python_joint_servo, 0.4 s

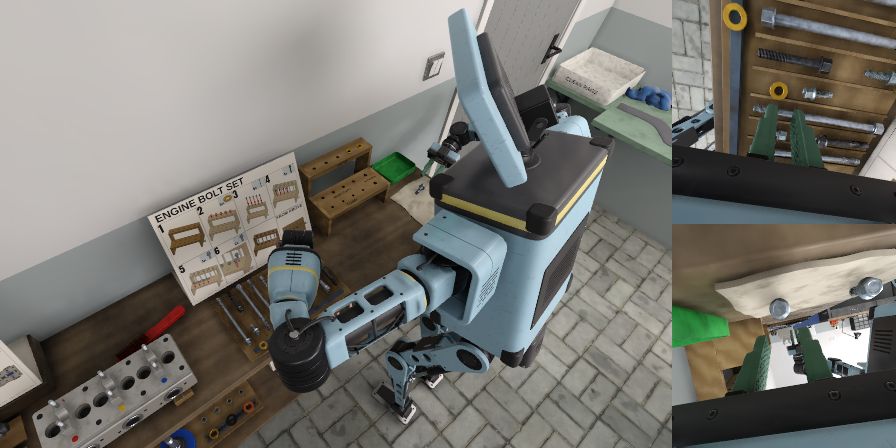R joints 65 76 -79 99 150 -60 72, 363 -285 55, -6 90 -42, -100 -6 1, 32. L joints 95 83 -97 128 77 -76 128, 333 382 59, 1 -1 -100, 99 -15 1, 15. Torso joints 474. Base. Camera -86 753 1002, 42 -50 -76, -71 -70 7
right.servo_j([1.140, 1.320, -1.385, 1.731, 2.616, -1.040, 1.249])
right.gripper.move(0.032)
left.servo_j([1.664, 1.444, -1.687, 2.227, 1.349, -1.324, 2.229])
left.gripper.move(0.015)
torso.move(0.474)
base.move(0.000, 0.000, 0.000)

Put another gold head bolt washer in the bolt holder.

left.servo_j([1.637, 1.482, -1.698, 2.218, 1.332, -1.286, 2.238])
